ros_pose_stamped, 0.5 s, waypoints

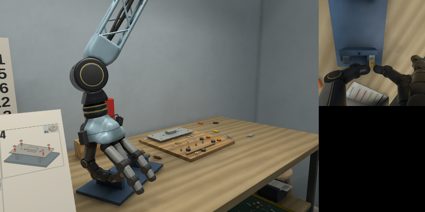R 667 85 57, -13 -4 -99, -99 2 13, 6, tips 0 -16 158, 30 110 168, 0 13 161, -30 110 168. Camera 296 537 349, 43 -89 -17, -90 -43 -2
pose: {position: {x: 0.6665, y: 0.0853, z: 0.0565}, orientation: {x: 0.700, y: -0.711, z: -0.032, w: 0.062}}
gripper: {position: 0.0064}
thumb: {thumb_x: 0.0000, thumb_y: -0.0162, thumb_z: 0.1578}
index: {index_x: 0.0303, index_y: 0.1103, index_z: 0.1676}
middle: {middle_x: 0.0000, middle_y: 0.0135, middle_z: 0.1611}
ring: {ring_x: -0.0303, ring_y: 0.1102, ring_z: 0.1677}

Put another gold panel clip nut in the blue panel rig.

pose: {position: {x: 0.6662, y: 0.0823, z: 0.0564}, orientation: {x: 0.700, y: -0.711, z: -0.032, w: 0.063}}
gripper: {position: 0.0027}
thumb: {thumb_x: 0.0000, thumb_y: -0.0148, thumb_z: 0.1567}
index: {index_x: 0.0303, index_y: 0.1098, index_z: 0.1681}
middle: {middle_x: 0.0000, middle_y: 0.0111, middle_z: 0.1596}
ring: {ring_x: -0.0303, ring_y: 0.1098, ring_z: 0.1681}
